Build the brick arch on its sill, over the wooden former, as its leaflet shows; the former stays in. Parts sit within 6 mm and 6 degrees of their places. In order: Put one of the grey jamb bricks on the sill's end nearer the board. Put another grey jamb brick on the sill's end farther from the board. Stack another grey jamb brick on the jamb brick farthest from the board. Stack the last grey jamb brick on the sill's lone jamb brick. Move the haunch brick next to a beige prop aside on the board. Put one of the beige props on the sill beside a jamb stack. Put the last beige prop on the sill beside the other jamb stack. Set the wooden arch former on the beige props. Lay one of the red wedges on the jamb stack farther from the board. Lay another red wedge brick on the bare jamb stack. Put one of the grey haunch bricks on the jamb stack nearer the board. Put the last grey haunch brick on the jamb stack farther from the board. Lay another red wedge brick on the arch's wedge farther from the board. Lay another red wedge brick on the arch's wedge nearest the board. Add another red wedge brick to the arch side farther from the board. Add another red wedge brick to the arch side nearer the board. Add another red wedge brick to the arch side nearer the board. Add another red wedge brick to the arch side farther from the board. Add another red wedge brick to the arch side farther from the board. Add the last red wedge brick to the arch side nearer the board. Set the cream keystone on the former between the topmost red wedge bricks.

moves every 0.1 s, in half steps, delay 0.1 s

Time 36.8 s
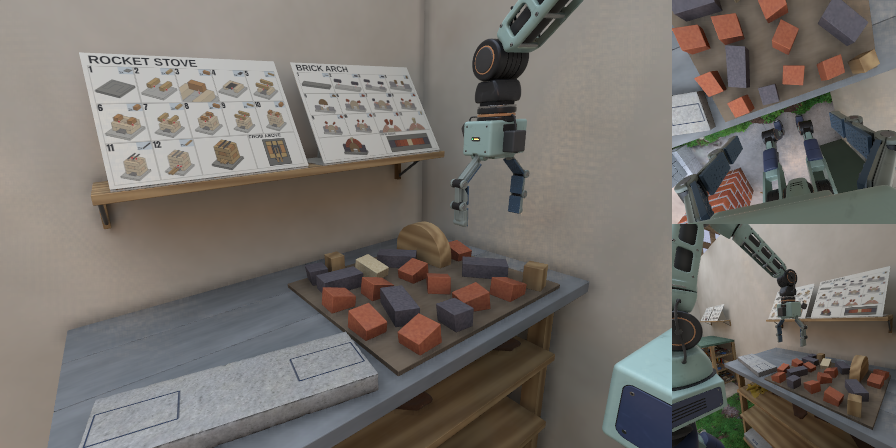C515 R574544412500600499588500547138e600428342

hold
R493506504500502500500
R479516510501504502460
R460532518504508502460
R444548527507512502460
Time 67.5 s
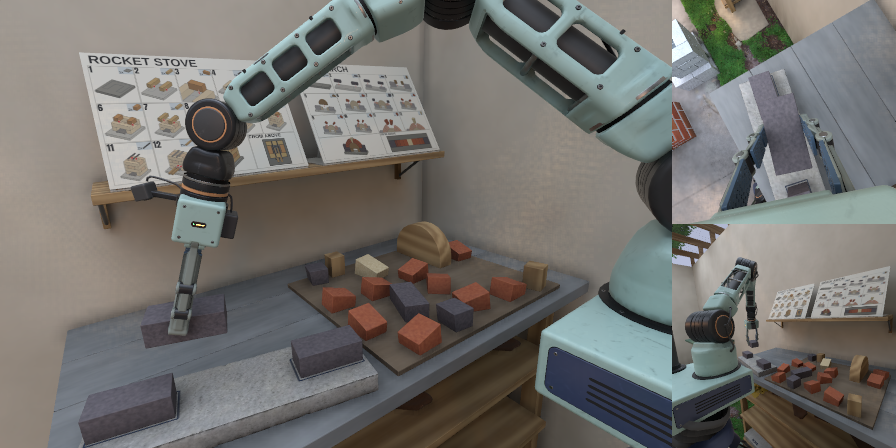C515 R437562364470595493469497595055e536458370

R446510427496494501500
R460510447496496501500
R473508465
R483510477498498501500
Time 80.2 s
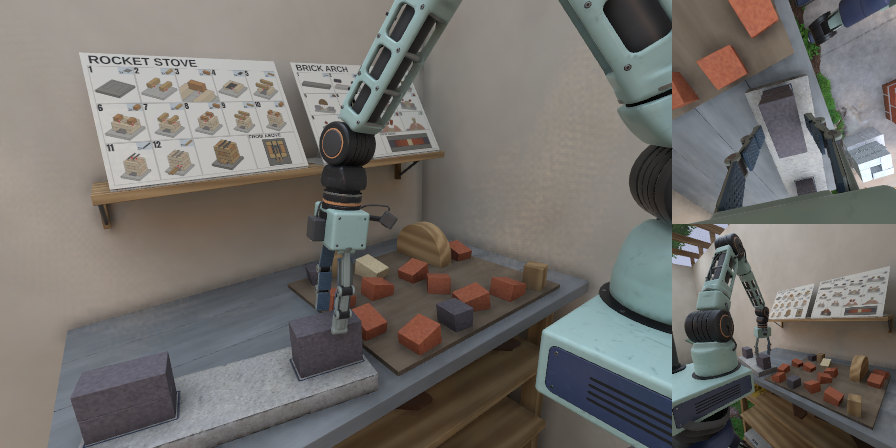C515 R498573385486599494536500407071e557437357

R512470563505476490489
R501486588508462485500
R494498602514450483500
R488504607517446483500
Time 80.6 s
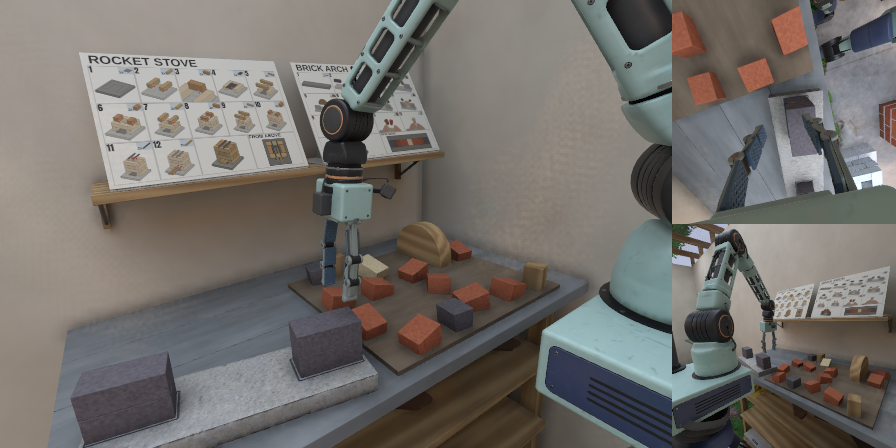C515 R501565398493600496552501415060e558437360

R486508604518446485500
R486512604521446485500
R482516602524444488500e470536533
R480516601523444491500
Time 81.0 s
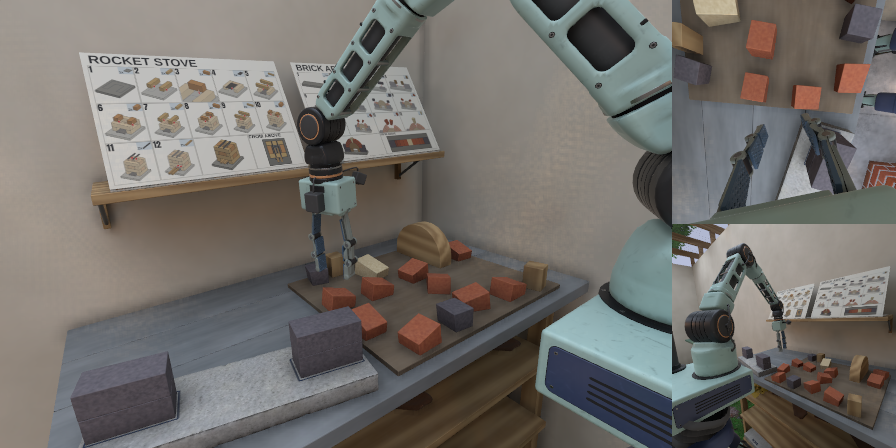C515 R498568424506599511585501448060e548448370

R479518602525446492500
R479520602526446494500
R477522603526444496500
R475524607524446501500
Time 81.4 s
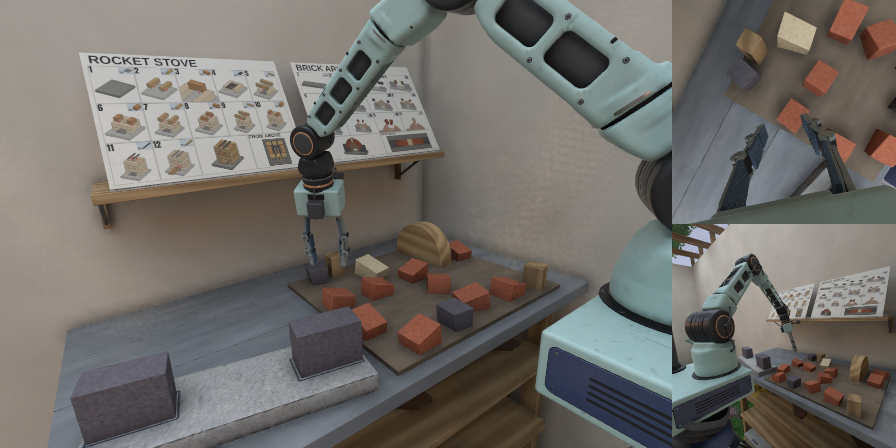C515 R494571444504596527599501483060e544453375

R473526607524446503500
R476526589518456503500
R480522569514468504500
R483518548508478504500
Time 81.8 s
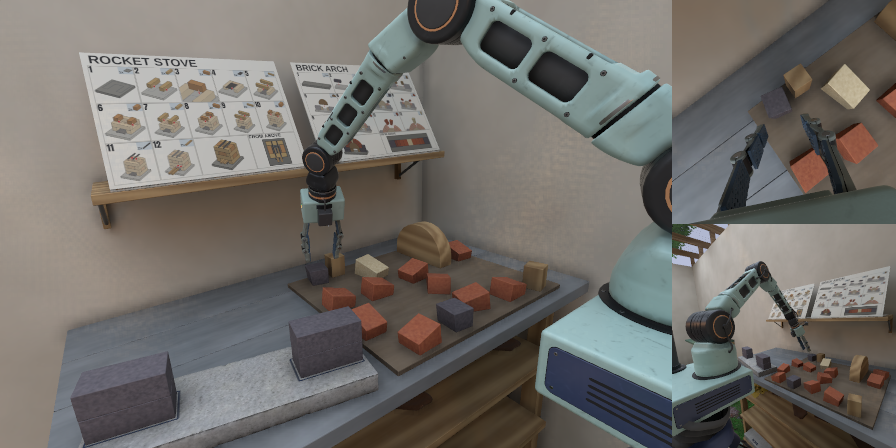C515 R489577466491591541598500521060e544461386

R489514530505488503500
R490510516503494503500
R494508508
R498504504
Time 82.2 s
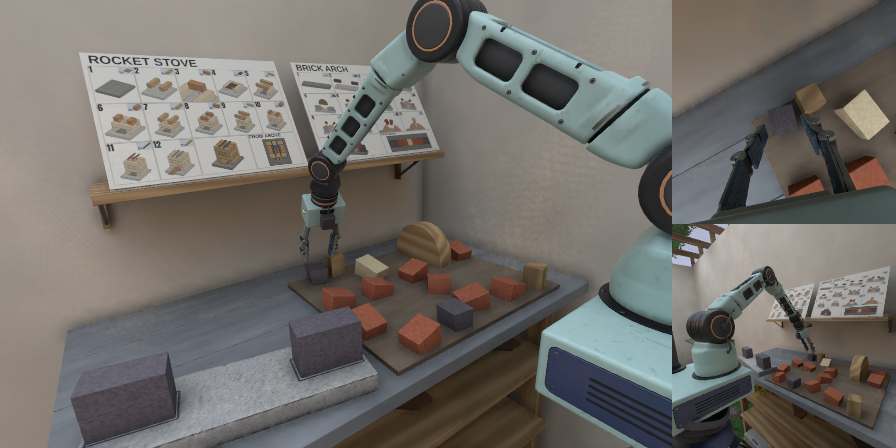C515 R487581474485589543595500532060e545465392

R500502500500500500500
hold
hold
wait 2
R497522500
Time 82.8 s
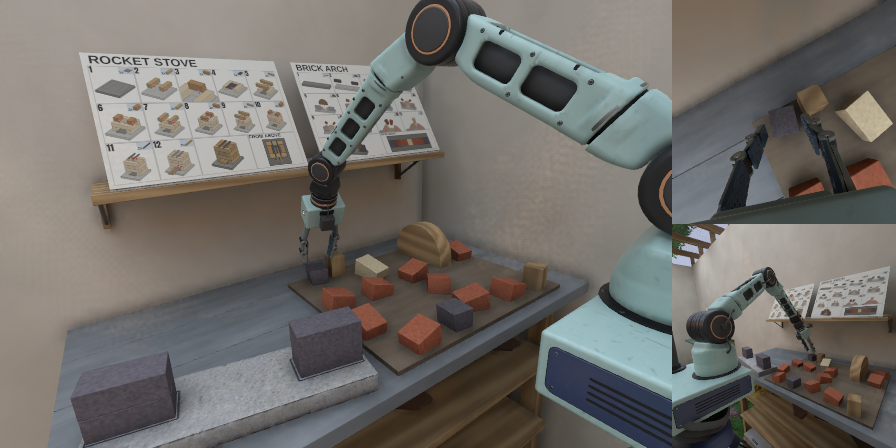C515 R487581474485589543595500532060e545466392

R493544498
R493556498499500498500
R497552500
R502542499
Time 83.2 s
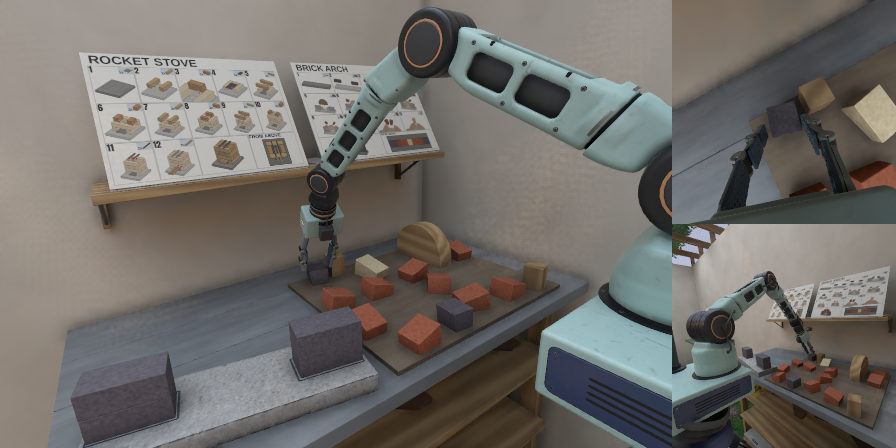C515 R485590474486589542595500532060e541472394

R500524500
R500510500
hold
hold
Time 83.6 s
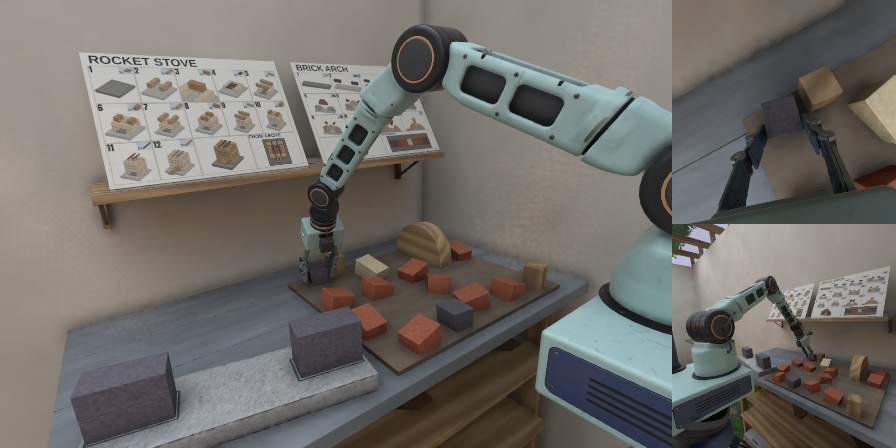C515 R486595474486589542595500532060e540474394

R500498500500500500477
hold
hold
hold
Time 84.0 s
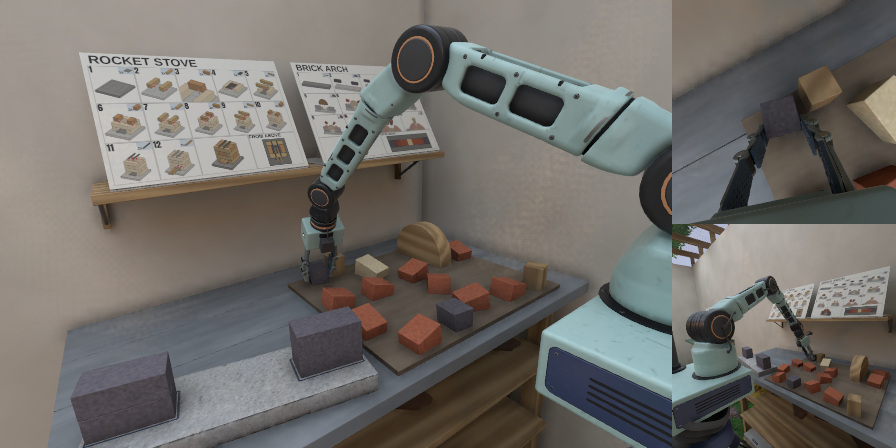C515 R486595474486589543595500532053e540474394

hold
hold
hold
hold
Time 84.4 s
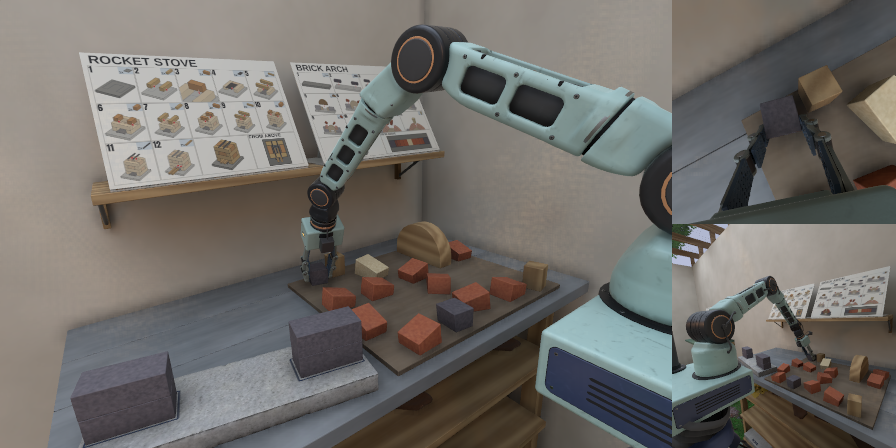C515 R486595474486589543595500532053e540474394

R502482490
R506462479
R510448468503502500500
R511450457501504502500
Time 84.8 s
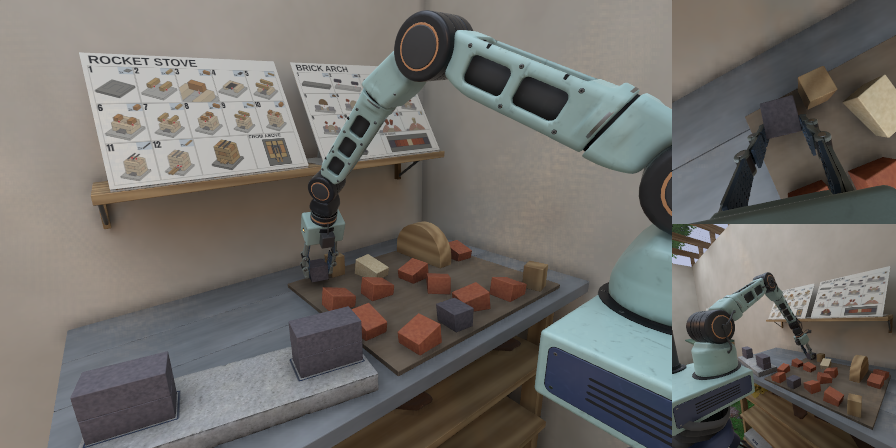C515 R487590471486589543595500532053e541471392

R510470447500508500500
R512494446500512500500
R508514457500510500500
R506518474502506499500
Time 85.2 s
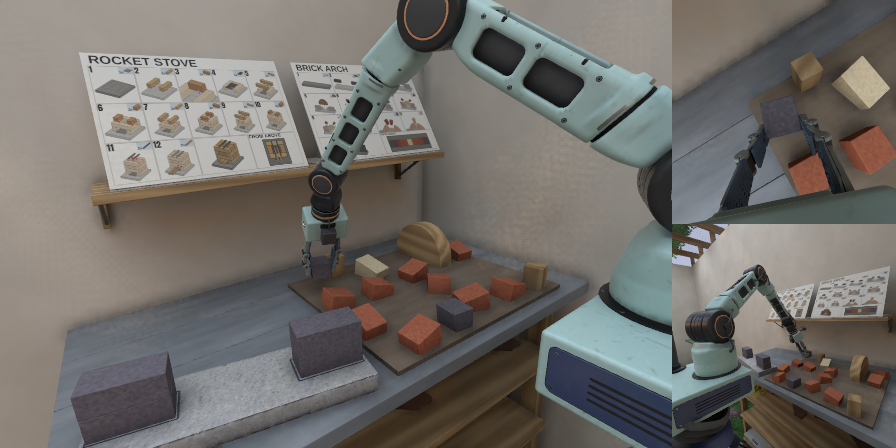C515 R489586460488589544597501526053e540462382

R507518489
R502512496500502500500
R500506497
hold
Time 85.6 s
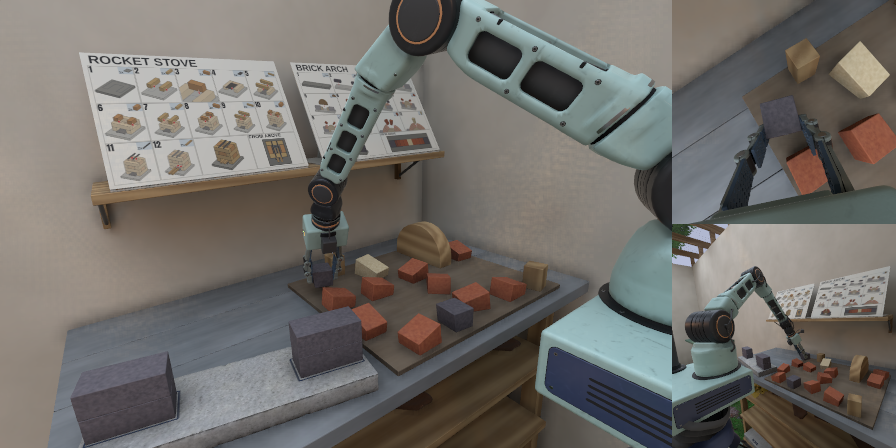C515 R490589458489589545597500523053e537463379

hold
hold
R502510499
R502522496499500498500
R502524496
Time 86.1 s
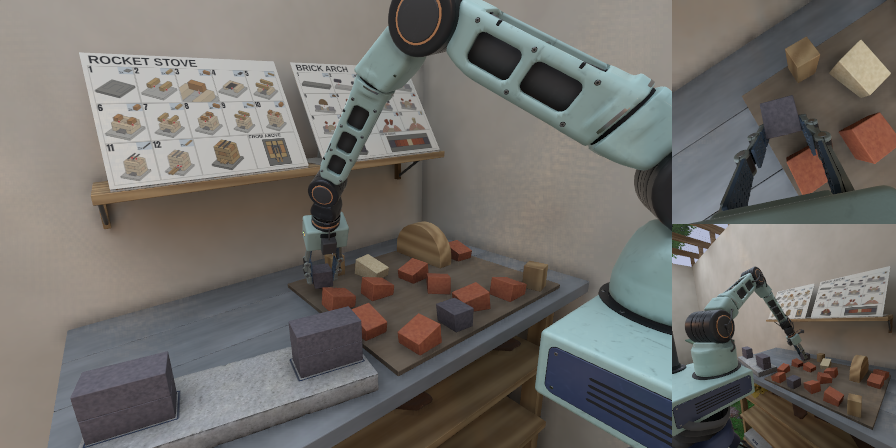C515 R490590457489589544597500524053e536464379

R500516500
R500510500
R500508500
hold
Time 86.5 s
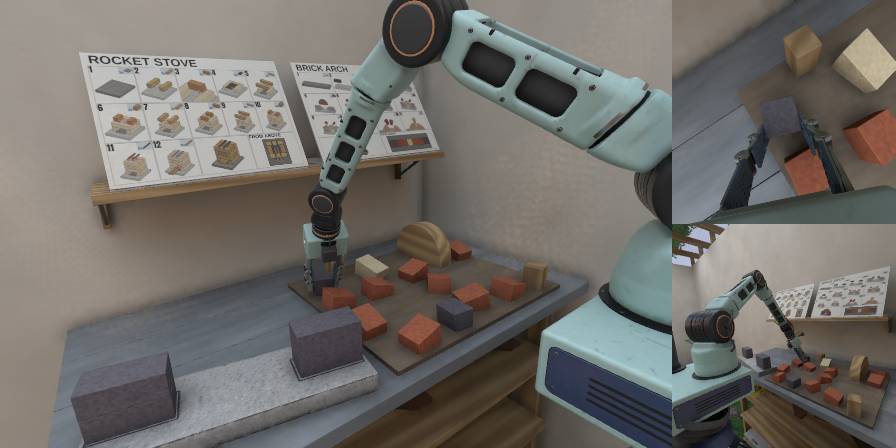C515 R490595457490589544597500524053e534467380

R500500500500500500516
hold
hold
hold
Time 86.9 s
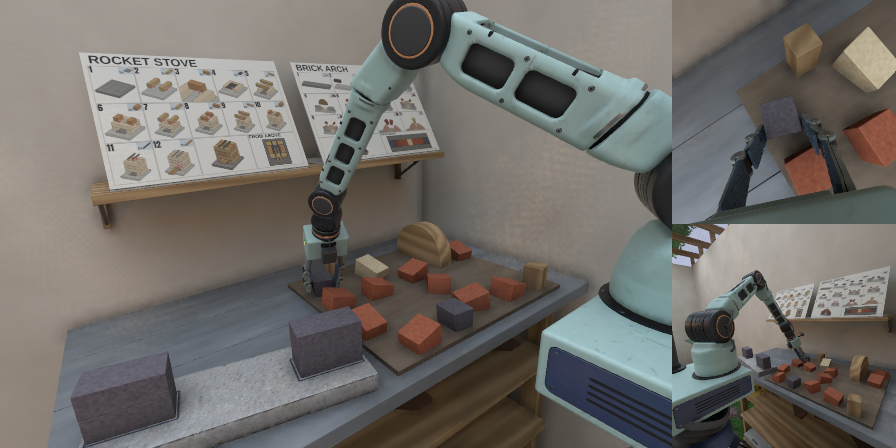C515 R490595457490589544597500523066e534467380

hold
hold
R502480499
R502460499
R501444502
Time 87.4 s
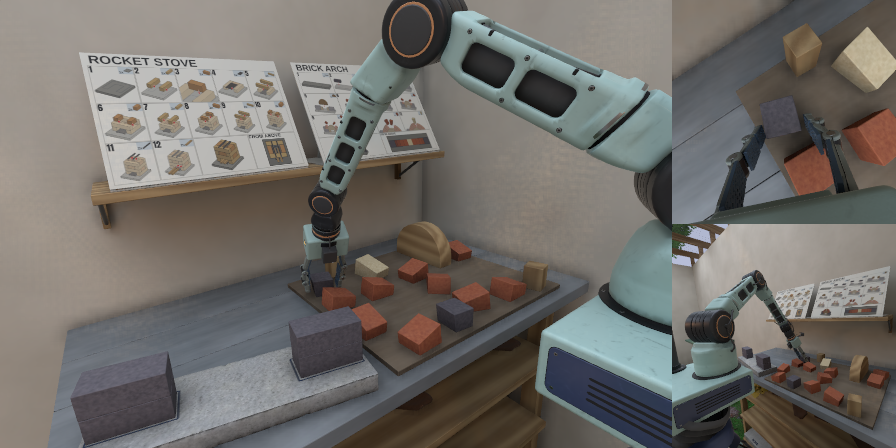C515 R490594457490589544597500523069e535466379

R504442507
R510452528502494499500
R521466553502486496492e545486543
R530480585502478496500
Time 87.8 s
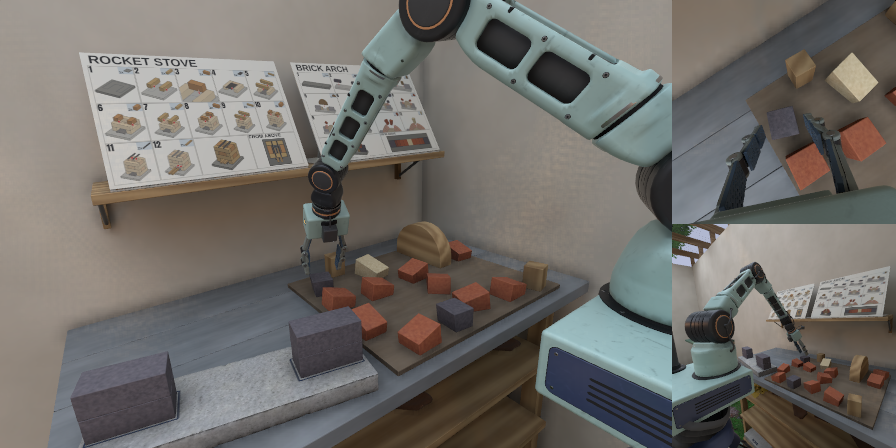C515 R492581461489589544596499527069e543459382

R533488601502474499500
R526494593501476502500
R518496574500482503500
R510498552498488504500
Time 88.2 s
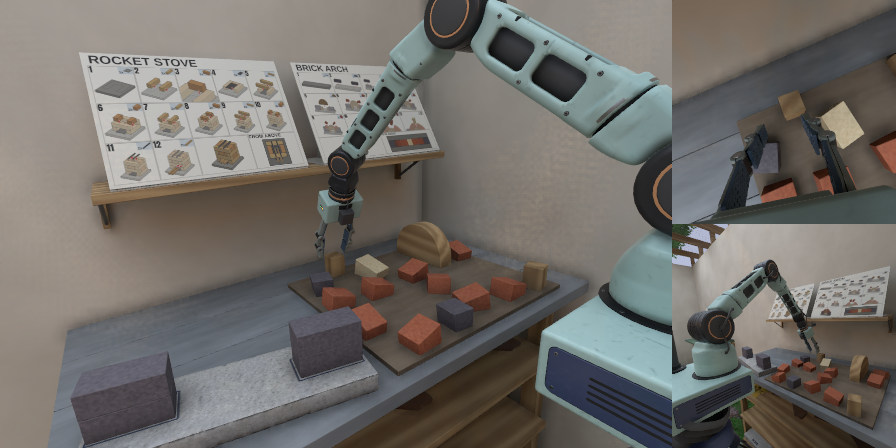C515 R498578481482589542590498543061e556462399

R503500534498494504500
R500502521500496503500
R500504513
hold
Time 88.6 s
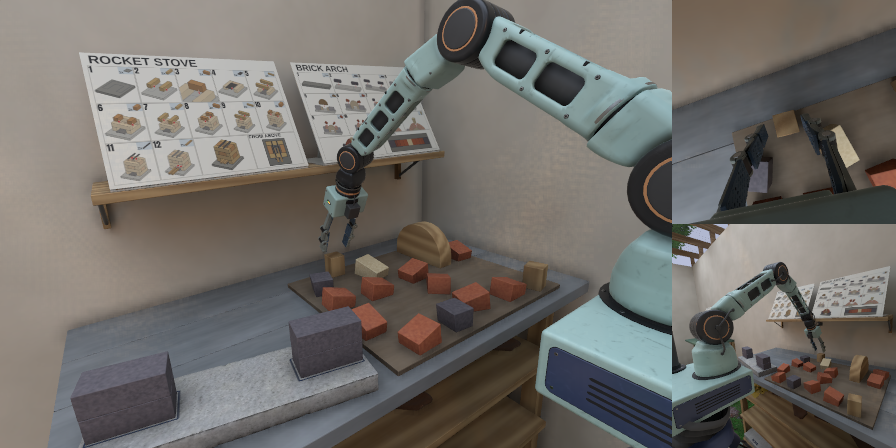C515 R498579488478589540588500548061e560466404

hold
hold
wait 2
R500502500
hold
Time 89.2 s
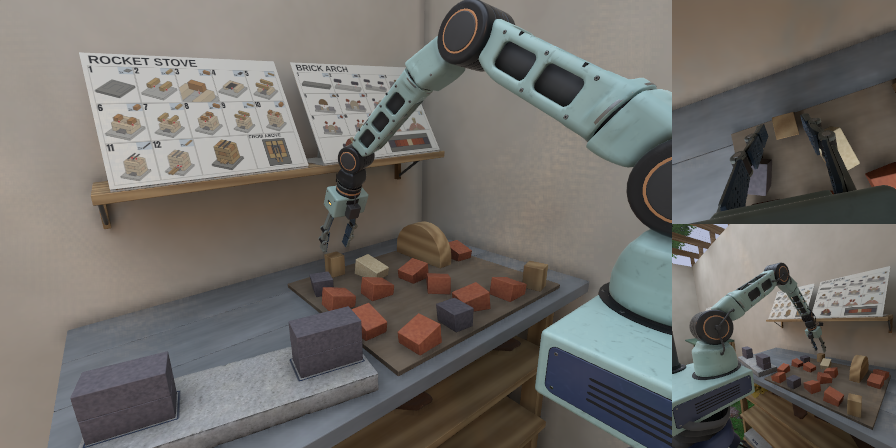C515 R499579488478589540588500548061e560466404

hold
hold
R498522501499500498500
R497544503
R496556501
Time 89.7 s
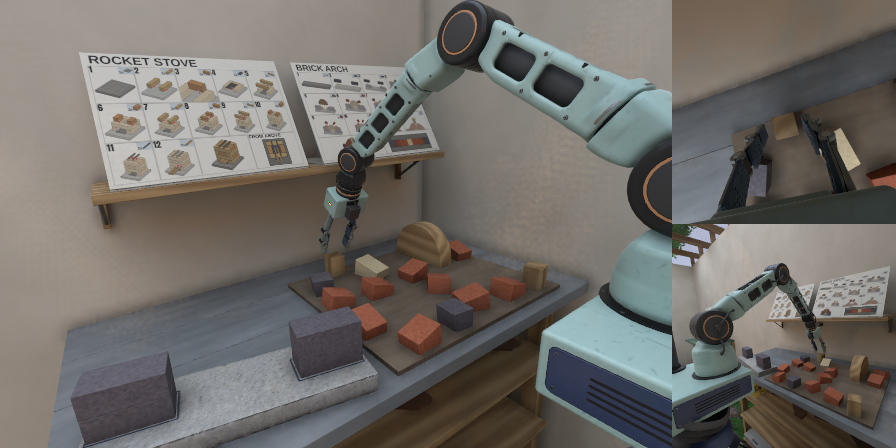C515 R498581488478589540588500548061e560467405

R497552500502502499500
R500538500
R502524499
R500510500
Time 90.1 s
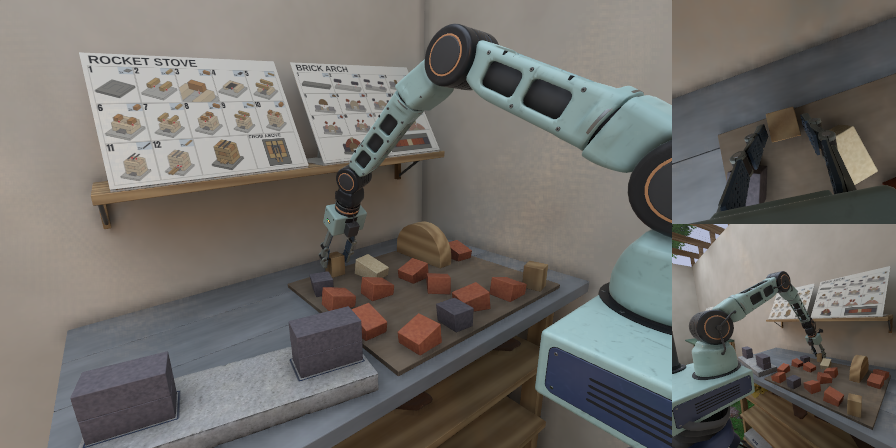C515 R498592488480589540588499547061e556473407

hold
R500500500
R502500499500500500473
hold
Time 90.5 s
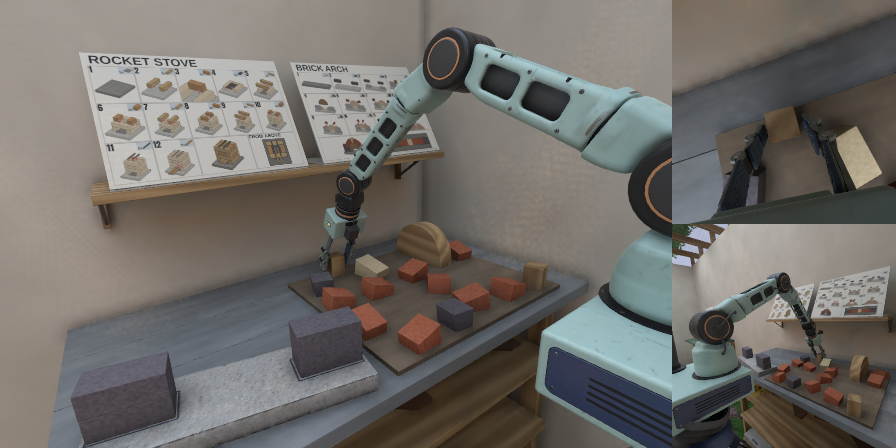C515 R498593488480589540588499547061e555474407

R500500500
hold
hold
hold
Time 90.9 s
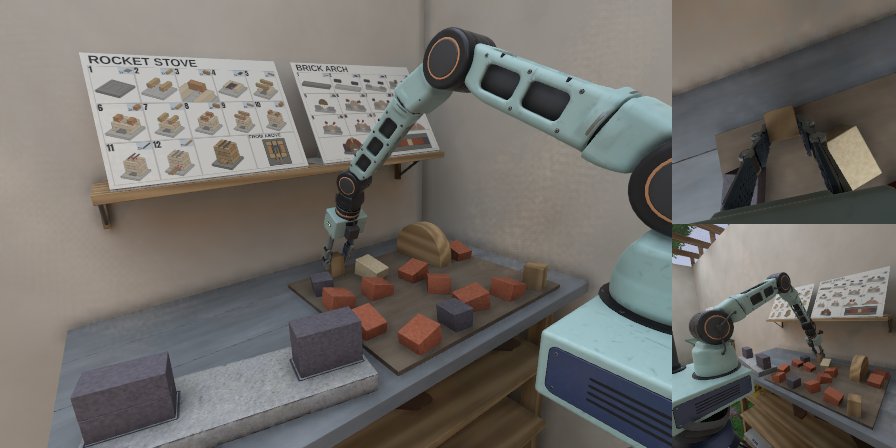C515 R498593488480589540588499547043e555474407

hold
hold
R500480500
R502458499
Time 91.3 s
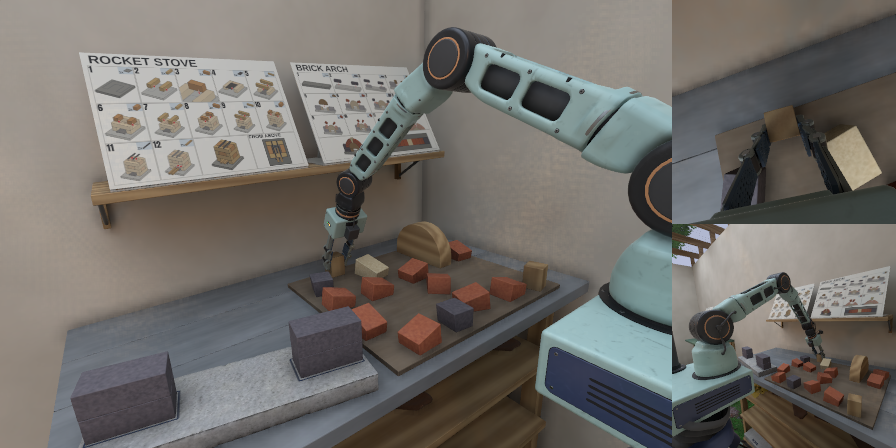C515 R498592488480589540588499547043e556473407

R505446488500498500500
R510444471500494497500
R513446442498484491500
R511448414497476490500
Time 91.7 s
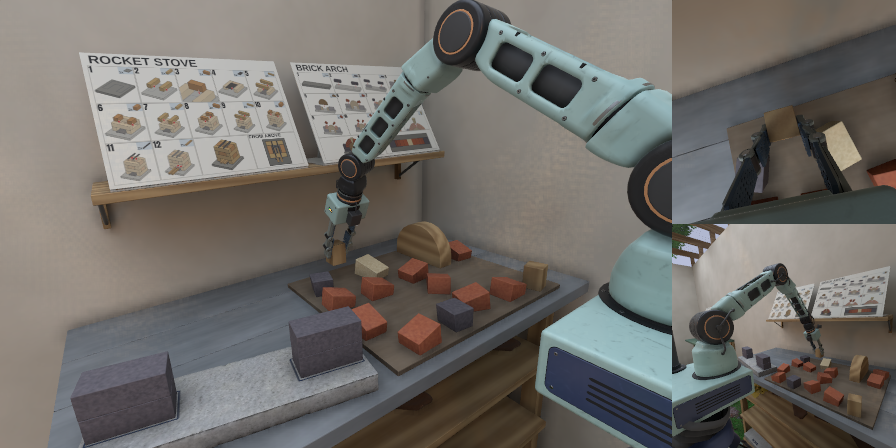C515 R500581484479589540586497550043e558466403

R499456396495468491500
R483466386492460491500
R470478384492456494500
R460484385492456496500
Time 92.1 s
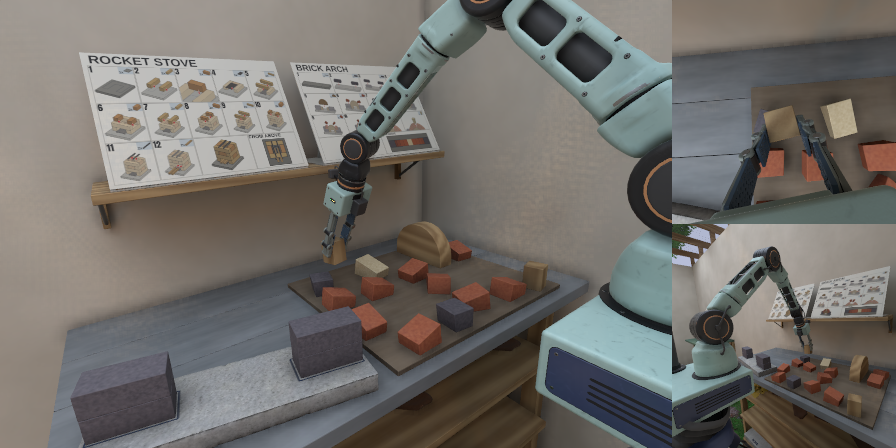C515 R498572461476592531570494571043e565452394

R454490384492456499500
R450494385493456501500
R450498385494456502500e515494503
R447500385495458504500e510500505
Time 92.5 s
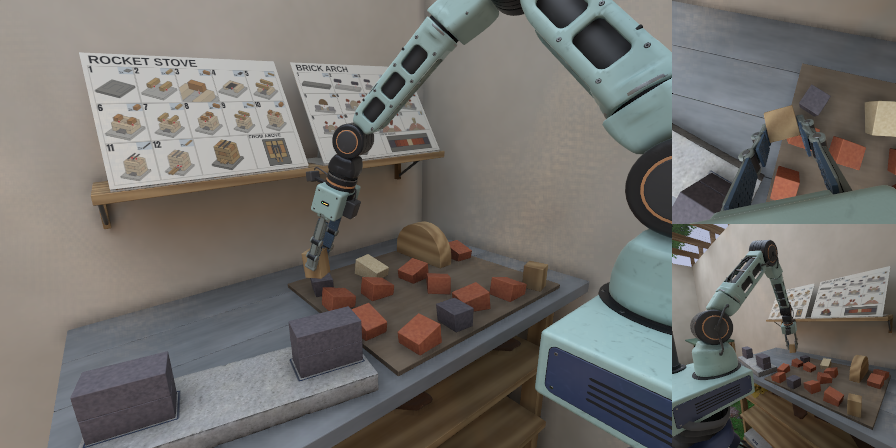C515 R488570436468593518543498590043e569447391

R448502386497458505500e500504506
R447504388497458505500
R445506389497460505500
R445510389498460507500
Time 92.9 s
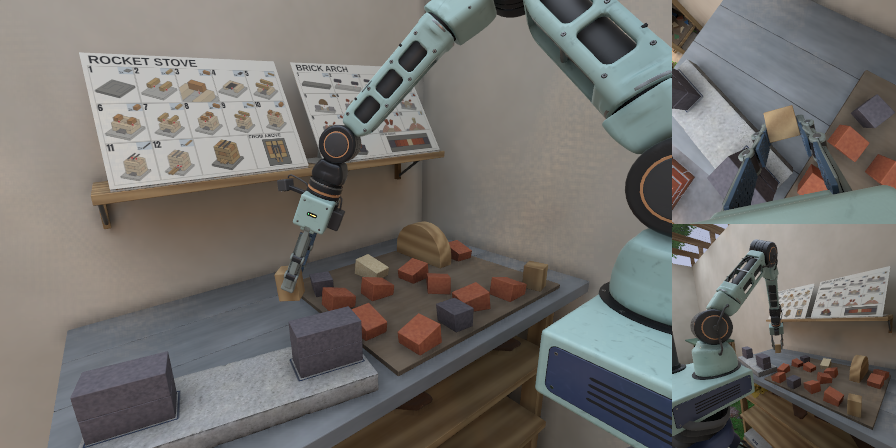C515 R476570411461592505513501599043e569447391

R445510389500460506500
R445510392500462506500
R442514394500464506500
R443518399500466506500
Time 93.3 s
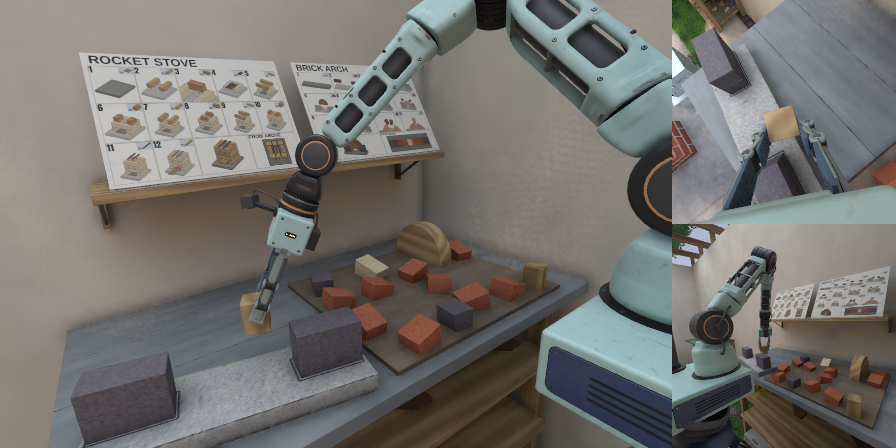C515 R464572387458590492484501599043e562451391

R452518415500474506500
R463516434500480503500
R473514455500488503500
R482512473500494503500
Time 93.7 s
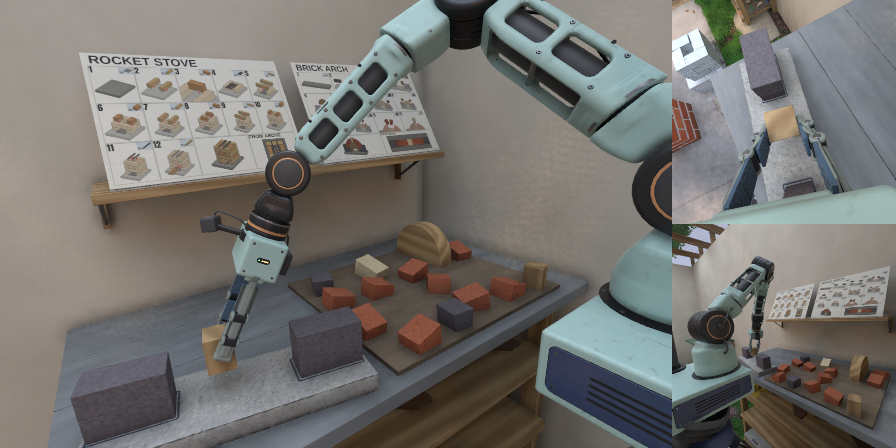C515 R454576369458589484465500594043e552457390

R488510486
R494508492500498500500
hold
hold
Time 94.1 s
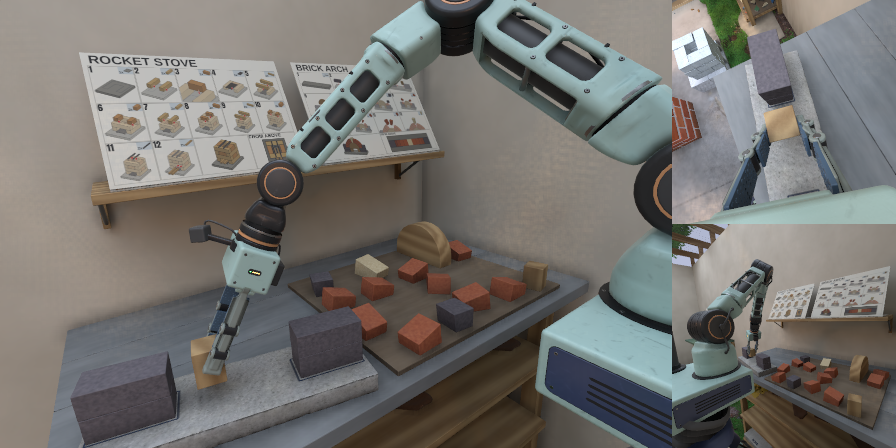C515 R451579366458589483463500593043e548459389

hold
R482508494
R465518490
R464528488
R473530489
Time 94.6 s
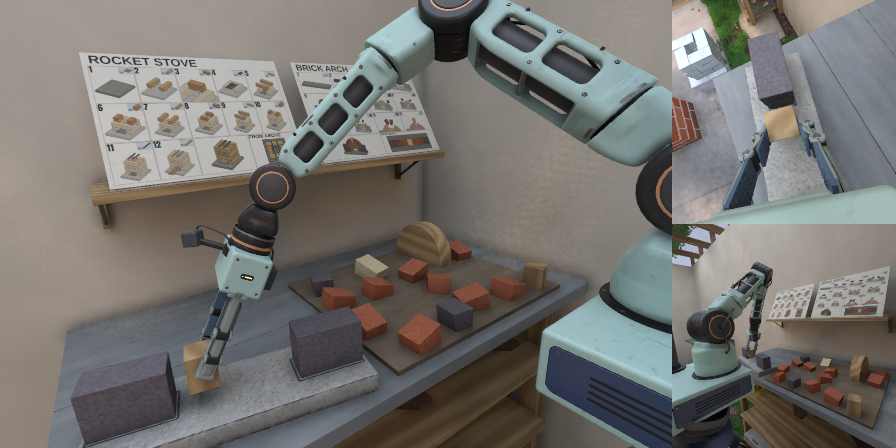C515 R447581365458589483463500593043e543464388

R484526493
R492520496
R497512500
R498508501
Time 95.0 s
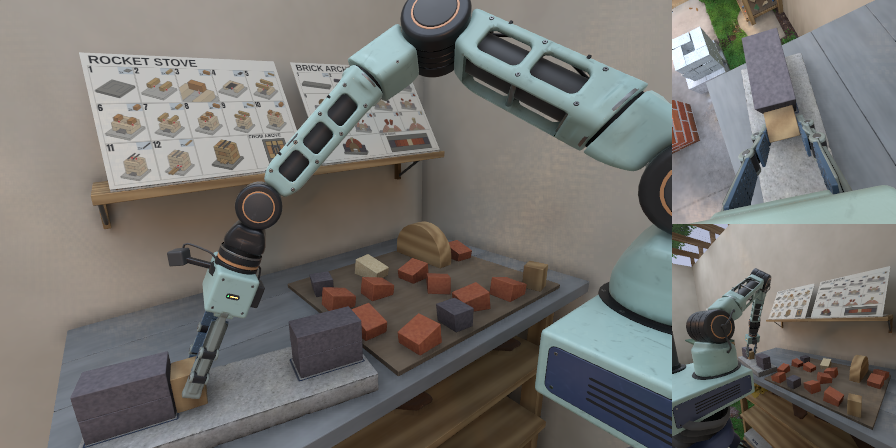C515 R444587364458589483463500593043e540467387

hold
R500506500499500498516
hold
hold
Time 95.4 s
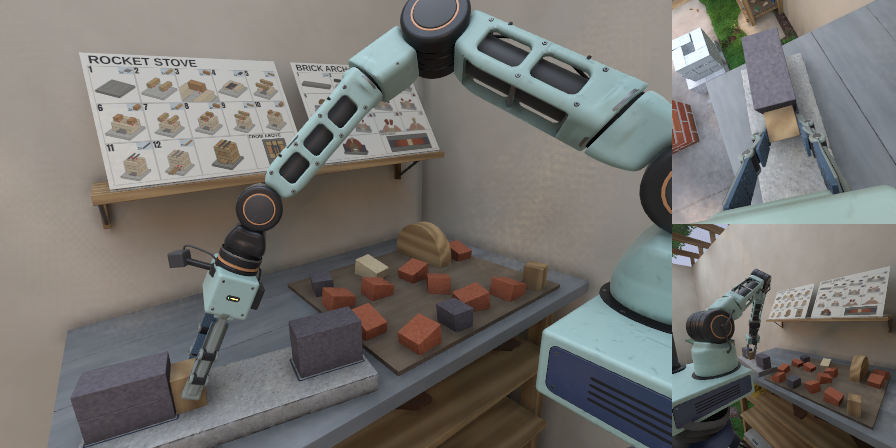C515 R443587364457589483463500593043e540467388

hold
hold
R500506500
hold
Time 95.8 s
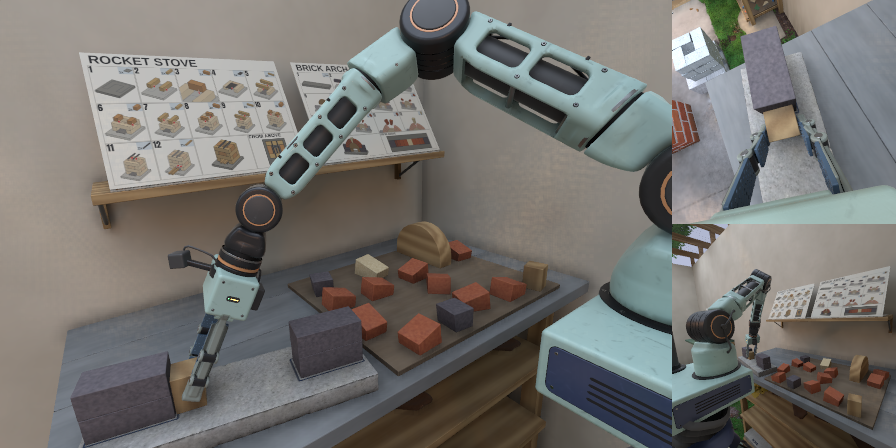C515 R444588364458589483463500593051e539468388

hold
hold
hold
R510484505
R521466509
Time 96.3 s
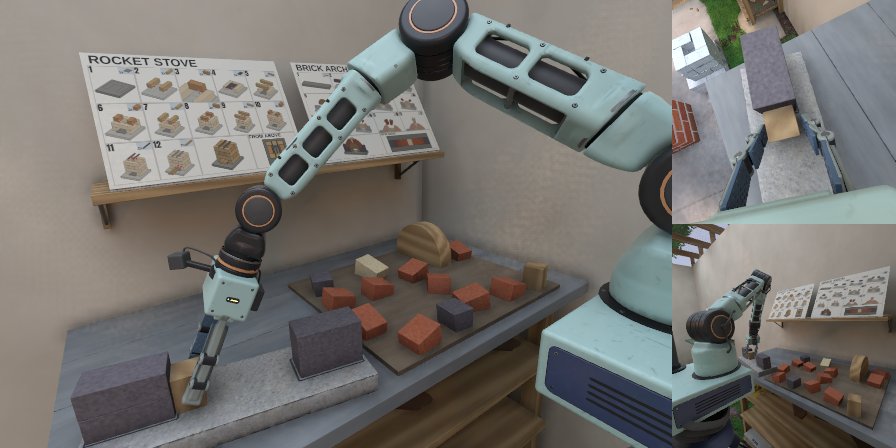C515 R443588364458589483463501593059e539468388

R527450511
R534444513
R548444520500500497500
R566448531502498496503
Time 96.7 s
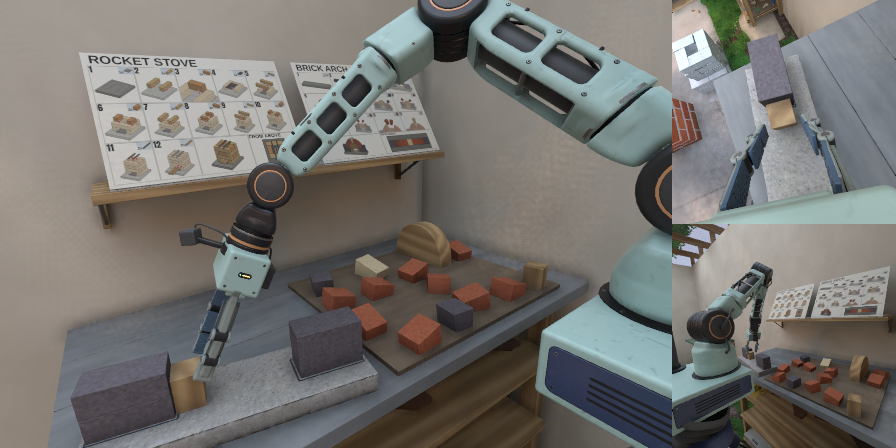C515 R449578366458589483463500593059e547460389

R585458541500496494500
R599468549502494493500e591468530
R607476556502494490500e591474528
R610482556504494489500e588478520
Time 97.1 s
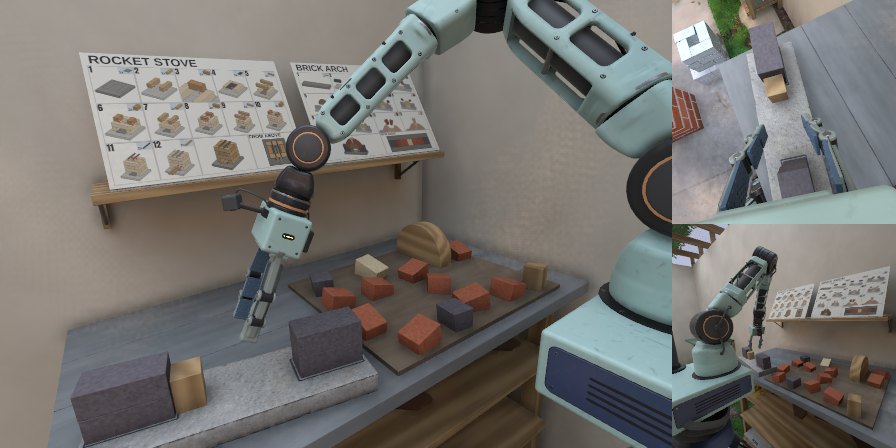C515 R467568374461590484461500592062e565451393

R612490558504492489500e587480516
R612494558505490488500e582484510
R612498558504492486500
R612500558504492486500
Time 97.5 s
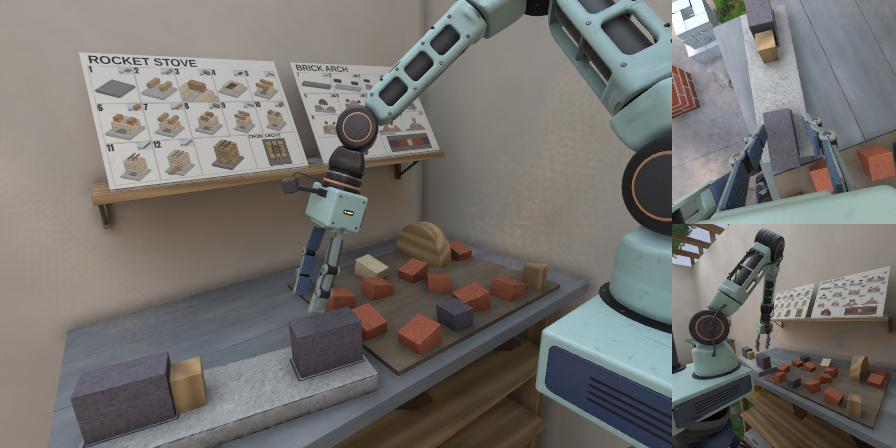C515 R491564387468594485456499590062e584446395

R613500559505490488500
R614502558505490488500
R612504558507492486500
R612504558507492486500
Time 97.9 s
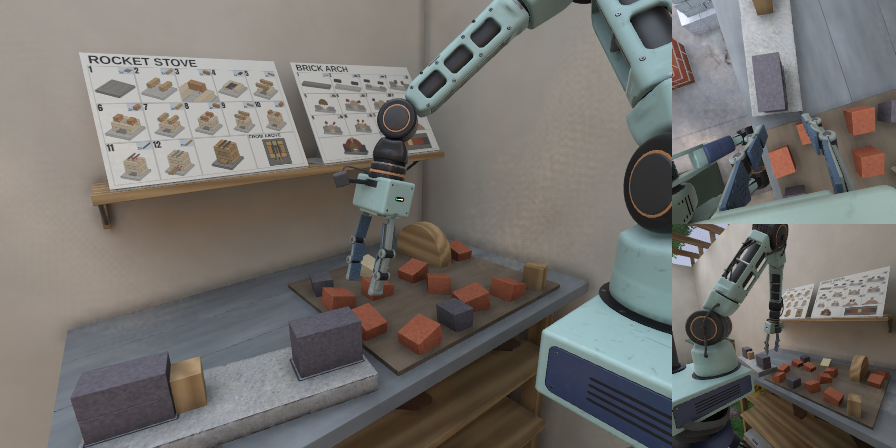C515 R516564399477596487450500587062e600443394

R610506556507492486500
R613506559507490486500e552498485
R610506559507490486500e550500484
R609508557508492488500e543498482
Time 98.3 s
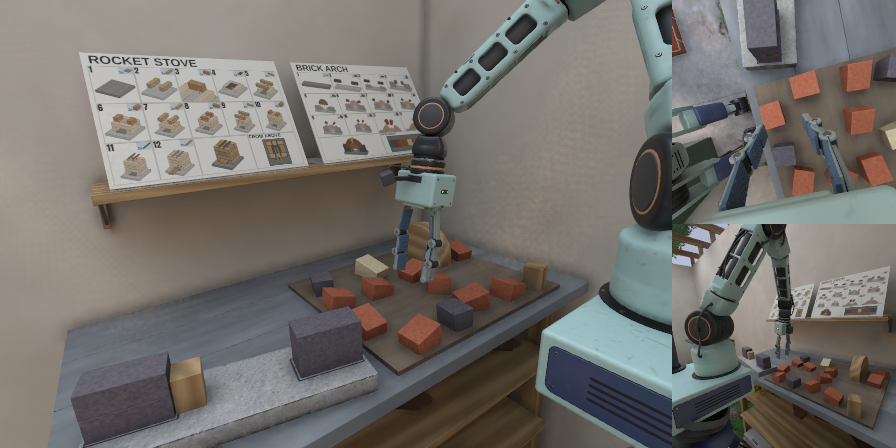C515 R540565411486599491445500583062e613441389

R612508558508492488500
R612508558508492488500
R612510558508492488500
R610510559508492488500
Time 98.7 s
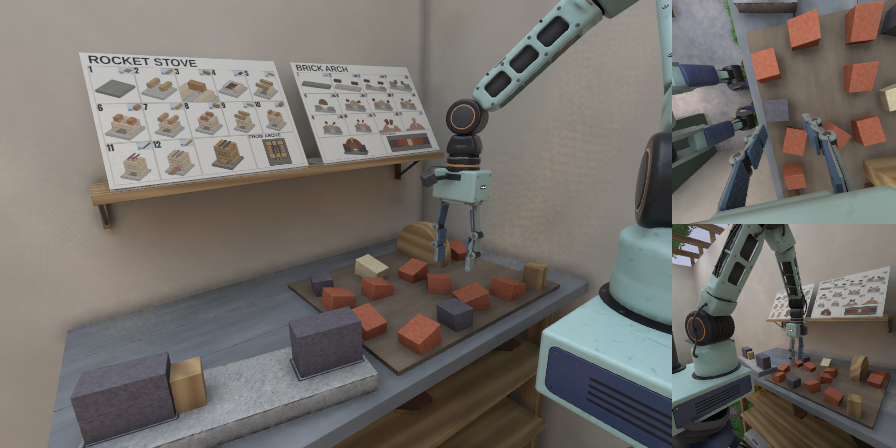C515 R564567423494600496439500580062e623441385

R609510557509492489500
R609512557509492489500e533508493
R609514557509492489500e534514497
R610516559509492489500e534516500
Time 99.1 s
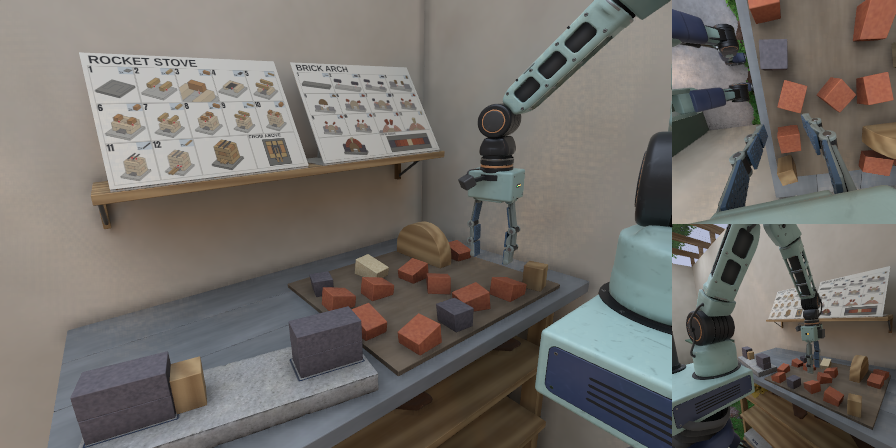C515 R588569436502600502435500576062e630442383

R609518557509492489500e534518503
R602520555508492491500e532520507
R588522549506494492500e528522508
R568522537506496495500e523520509
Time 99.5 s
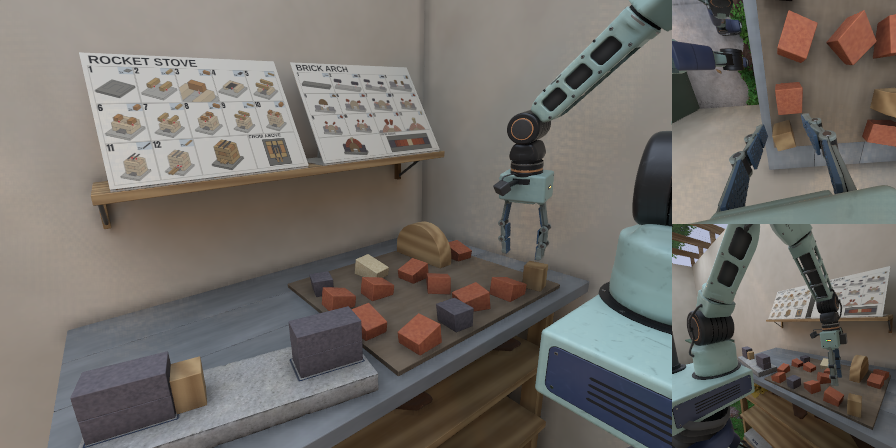C515 R615574449508599508429500571062e640448384

R545520525505498496500e515514508
R527518516505500496500e508512509
R513514510503500497500e504508507
R507510505
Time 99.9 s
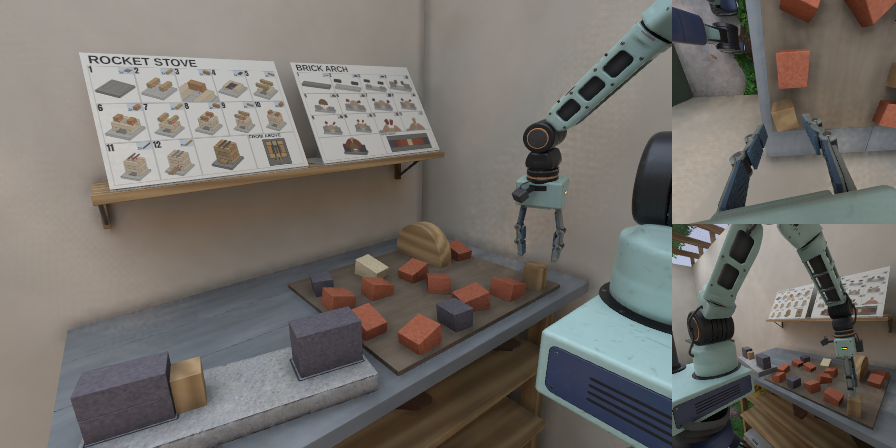C515 R623578454511599511429500570062e643451385

hold
hold
hold
R497520503
